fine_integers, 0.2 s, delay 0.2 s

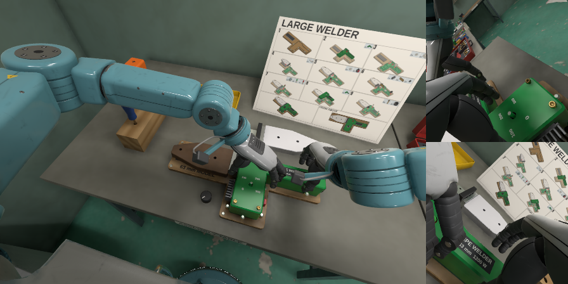R 452 -143 836, -1 0 -100, 100 0 -1, 61, tips 16 8 125, 23 84 125, 6 84 125. L 408 -15 836, 0 0 -100, 0 100 0, 90, tips 15 5 125, 24 -99 125, 6 -100 125. Base. Head 16 53. Camera 176 20 1265, 57 16 -80, 28 -96 0
45197,-14263,83571,-22180,-22155,19,6080,1567,835,12454,2345,8381,12527,620,8449,12523,40787,-1485,83643,6,31410,-19,8980,1535,538,12484,2360,-9904,12541,644,-9981,12541,0,0,0,2801,9316

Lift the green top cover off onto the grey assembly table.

45183,-14278,82295,-22178,-22170,4,4781,1502,1451,12454,2343,7577,12528,618,7663,12527,40764,-1482,82386,16,31398,-27,7800,1537,33,12477,2352,-9151,12554,641,-9187,12539,-14,-20,-1,2816,9305
